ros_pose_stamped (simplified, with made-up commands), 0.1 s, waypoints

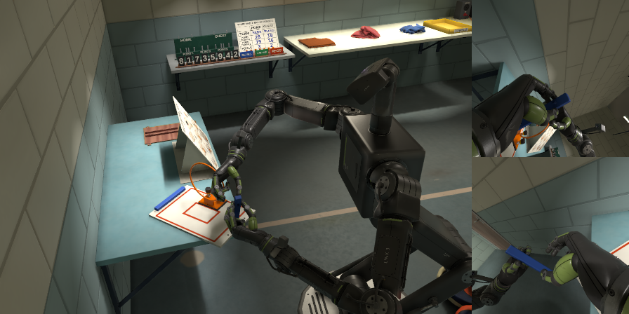R 507 22 938, -22 83 -52, 97 23 -5, 38, tips 15 20 124, 24 73 126, 6 73 125, -10 40 66, -21 39 59. L 487 99 950, 16 -86 49, -98 -18 2, 16, tips 15 -30 124, 25 -60 127, 6 -61 124, -10 -43 56, -22 -42 51. Base. Camera 503 1108 1724, -2 -86 -51, -100 6 -6
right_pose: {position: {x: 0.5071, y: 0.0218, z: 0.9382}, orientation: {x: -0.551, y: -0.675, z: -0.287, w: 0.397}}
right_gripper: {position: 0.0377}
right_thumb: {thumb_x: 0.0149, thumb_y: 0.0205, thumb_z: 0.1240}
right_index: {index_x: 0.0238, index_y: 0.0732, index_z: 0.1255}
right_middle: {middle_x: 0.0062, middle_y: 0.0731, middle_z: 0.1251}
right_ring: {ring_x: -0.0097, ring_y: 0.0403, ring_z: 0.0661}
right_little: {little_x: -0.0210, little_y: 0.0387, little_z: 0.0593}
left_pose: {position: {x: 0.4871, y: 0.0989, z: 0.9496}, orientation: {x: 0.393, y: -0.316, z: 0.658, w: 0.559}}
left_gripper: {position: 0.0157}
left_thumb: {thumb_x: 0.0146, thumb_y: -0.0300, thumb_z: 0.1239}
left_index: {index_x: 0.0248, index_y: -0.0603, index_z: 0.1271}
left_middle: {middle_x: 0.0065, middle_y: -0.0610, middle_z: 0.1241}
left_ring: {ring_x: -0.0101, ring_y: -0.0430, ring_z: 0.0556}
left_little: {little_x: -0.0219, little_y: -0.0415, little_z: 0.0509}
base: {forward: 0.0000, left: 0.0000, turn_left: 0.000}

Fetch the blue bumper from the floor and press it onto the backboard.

right_pose: {position: {x: 0.5074, y: 0.0216, z: 0.9380}, orientation: {x: -0.551, y: -0.675, z: -0.286, w: 0.397}}
right_gripper: {position: 0.0380}
right_thumb: {thumb_x: 0.0150, thumb_y: 0.0203, thumb_z: 0.1240}
right_index: {index_x: 0.0238, index_y: 0.0736, index_z: 0.1255}
right_middle: {middle_x: 0.0062, middle_y: 0.0732, middle_z: 0.1250}
right_ring: {ring_x: -0.0097, ring_y: 0.0404, ring_z: 0.0663}
right_little: {little_x: -0.0208, little_y: 0.0386, little_z: 0.0592}
left_pose: {position: {x: 0.4876, y: 0.0994, z: 0.9498}, orientation: {x: 0.392, y: -0.318, z: 0.656, w: 0.561}}
left_gripper: {position: 0.0016}
left_thumb: {thumb_x: 0.0193, thumb_y: -0.0500, thumb_z: 0.1178}
left_index: {index_x: 0.0219, index_y: -0.0469, index_z: 0.1227}
left_middle: {middle_x: 0.0055, middle_y: -0.0543, middle_z: 0.1217}
left_ring: {ring_x: -0.0102, ring_y: -0.0433, ring_z: 0.0554}
left_little: {little_x: -0.0215, little_y: -0.0415, little_z: 0.0509}
base: {forward: 0.0000, left: -0.0002, turn_left: 0.000}
